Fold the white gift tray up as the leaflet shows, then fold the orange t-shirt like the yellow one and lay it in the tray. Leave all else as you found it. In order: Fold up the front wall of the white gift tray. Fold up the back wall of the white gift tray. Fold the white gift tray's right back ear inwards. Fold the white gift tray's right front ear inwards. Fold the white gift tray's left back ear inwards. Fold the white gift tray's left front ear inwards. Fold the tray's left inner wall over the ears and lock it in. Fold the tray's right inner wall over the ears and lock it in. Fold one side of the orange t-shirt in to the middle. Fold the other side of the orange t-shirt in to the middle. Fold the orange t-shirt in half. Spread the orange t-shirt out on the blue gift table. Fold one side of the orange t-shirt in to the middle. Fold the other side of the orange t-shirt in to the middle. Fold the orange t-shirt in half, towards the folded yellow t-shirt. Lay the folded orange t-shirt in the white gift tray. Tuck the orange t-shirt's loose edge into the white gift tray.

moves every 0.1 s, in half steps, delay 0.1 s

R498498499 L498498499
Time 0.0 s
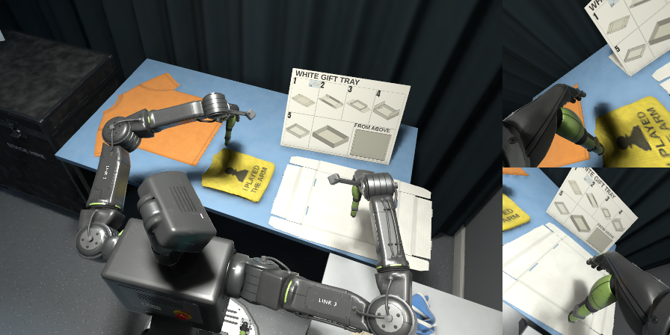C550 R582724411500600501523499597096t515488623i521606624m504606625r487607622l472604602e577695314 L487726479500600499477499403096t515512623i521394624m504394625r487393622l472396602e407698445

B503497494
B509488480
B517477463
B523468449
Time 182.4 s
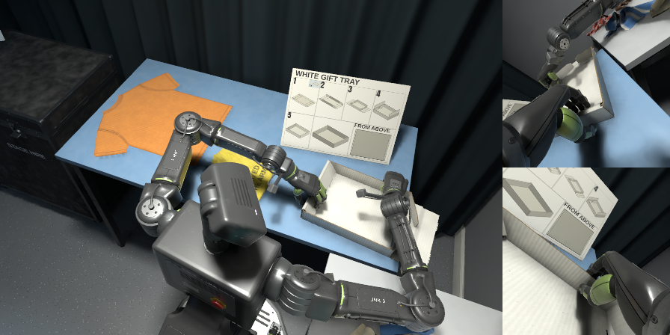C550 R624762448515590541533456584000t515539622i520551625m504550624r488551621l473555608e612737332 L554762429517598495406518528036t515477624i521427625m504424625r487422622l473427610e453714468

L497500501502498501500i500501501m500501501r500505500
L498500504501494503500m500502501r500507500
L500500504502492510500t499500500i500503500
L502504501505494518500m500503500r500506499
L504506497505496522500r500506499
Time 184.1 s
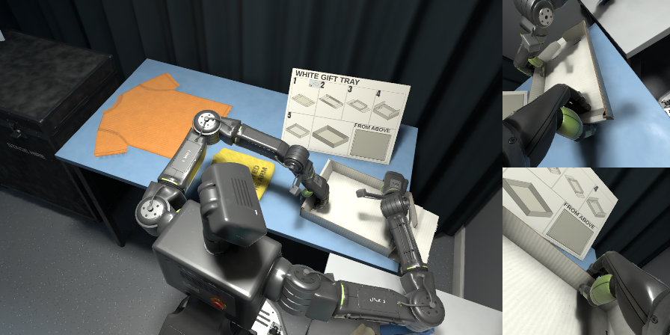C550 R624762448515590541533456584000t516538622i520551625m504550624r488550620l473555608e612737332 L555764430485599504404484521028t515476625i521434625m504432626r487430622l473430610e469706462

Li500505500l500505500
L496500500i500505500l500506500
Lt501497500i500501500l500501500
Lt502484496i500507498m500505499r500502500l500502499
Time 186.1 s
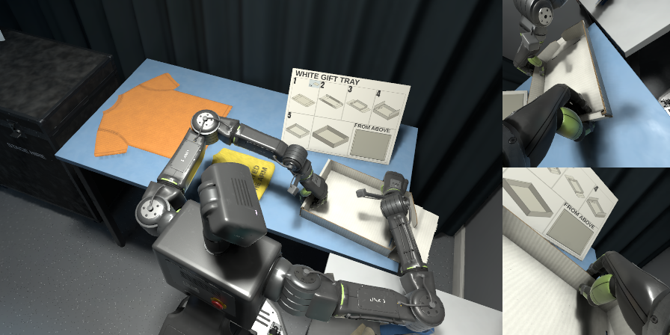C550 R624762448515590541533456584000t516539622i520551625m504550624r488550620l473555608e612737332 L554765430485599504404485522016t515470623i520442624m504435625r488433621l472435609e468706462

hold
hold
hold
Lt504469487r500504499
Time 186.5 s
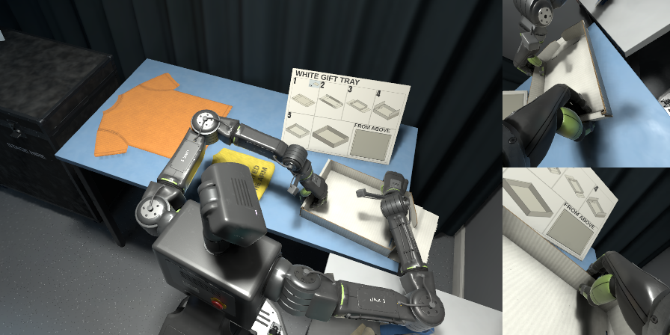C550 R624762448515590541533456584000t516539622i520551625m504550624r488550620l473555608e612737332 L554765430485599504404484522016t515470623i520442624m504435625r488433621l472435609e468706462

hold
hold
hold
hold
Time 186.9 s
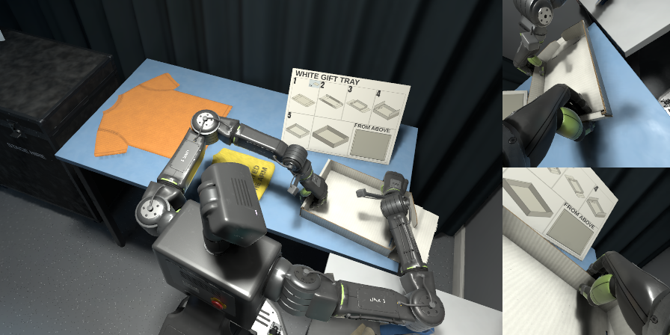C550 R624762448515590541533456584000t516539622i520551625m504550624r488550620l473555608e612737332 L554765430485599504404484522015t515469623i520442624m504436625r487433621l472435609e468706462

hold
hold
Ri499476486m501493496r500499500 L496498500499498497500
L496498500498498495500
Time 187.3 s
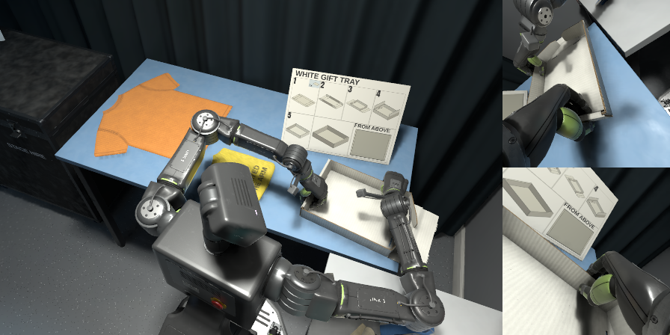C550 R624762448515590541533456584000t516539622i520551625m504550624r488550620l473555608e612737332 L554765430485599504404485522015t515469623i520443624m504436625r487433621l472435609e468706462

L495498502497500492500
L493498501497500488500
L492498503496500485500t503471488m500507497r500505499
L490498502496500485500
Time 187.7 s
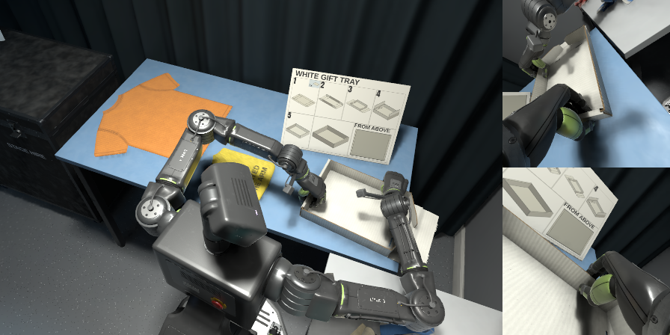C550 R624762448515590541533456584000t516538622i520551624m504550624r487550621l473555608e612737332 L554765430493600502403492523012t515467623i520442624m504437624r487433621l472434609e464708464

L491498505497500483500
L491498505495500482500
L492498503494500484500t502475489r501506498l502506499
L492496503496498485500
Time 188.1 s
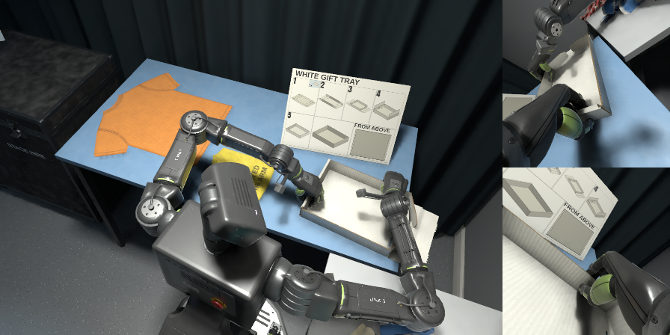C550 R624762448515590541533456584000t516538622i520551624m504550624r487550621l473555608e612737332 L553765431504600498403505525009t515464622i520443624m504438624r487434621l472432609e458711467

L493496501499498488500t502477490m500505498
L495496502500498491500t501476490i500516494m500507498
hold
Li500516494
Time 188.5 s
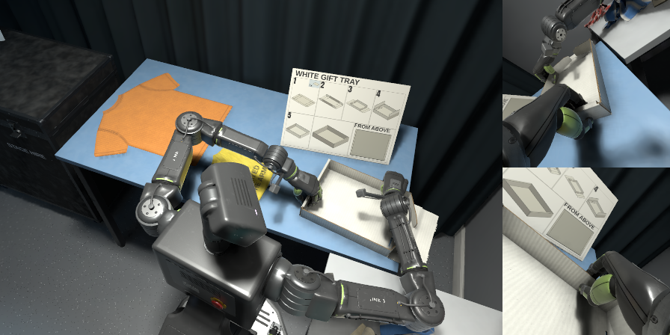C550 R624762448515590541533456584000t516538622i520551624m504550624r487550621l473555608e612736332 L552765431511599497404511526005t515462622i520444624m504440624r488435621l473431609e454714468

L498496499501498498500
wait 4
L497498501502498501500
L497498501503498504500
L498498499504498506500e514480493
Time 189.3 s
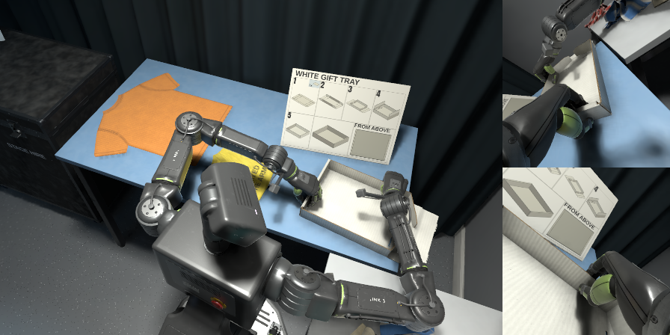C550 R624762448515590541533456584000t516538622i520551624m504550624r487550621l473555608e612737332 L552765431511599497404511526005t515462622i520445625m504440624r488435621l473432609e454714468

L500500500504496511500t502476490i499517493m500507498
L500502500505496513500
L500504500505496513500
L499506502505496513500t503474489i502518492l501506499
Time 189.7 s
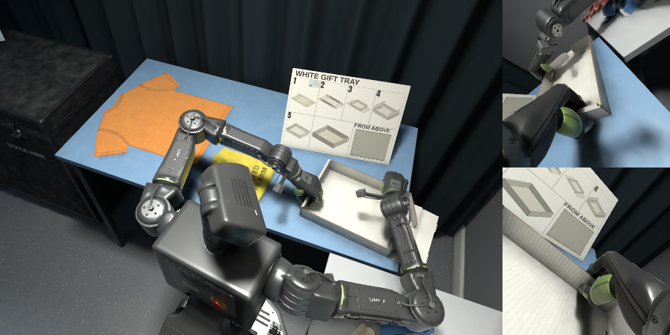C550 R624762448515590541533456584000t516538622i520551624m504550624r487550621l473555608e612737332 L553765431503600499403503525005t514463622i517445625m504441624r488436620l473433609e458710467

L499506502506498516500
L499508502506498516500
L497508501504496515500i496512494l500506499
L497510501501498512500
